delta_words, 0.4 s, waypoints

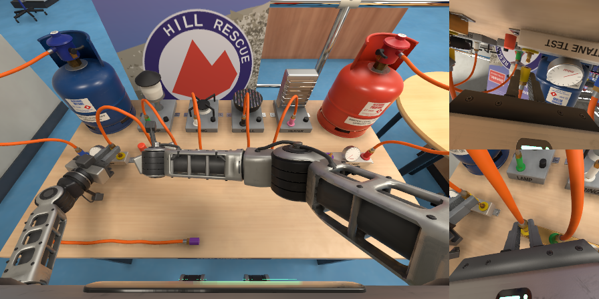R -220 503 340, -34 73 59, 87 0 50, 17. L -376 505 363, 25 23 94, -97 0 26, 17. Base. Head 0 54. Camera 1323, 0 81 58, 100 0 0

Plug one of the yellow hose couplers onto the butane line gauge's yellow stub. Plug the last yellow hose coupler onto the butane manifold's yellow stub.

R down 11 near 1 close 17 L down 14 away 1 close 17 B500500500
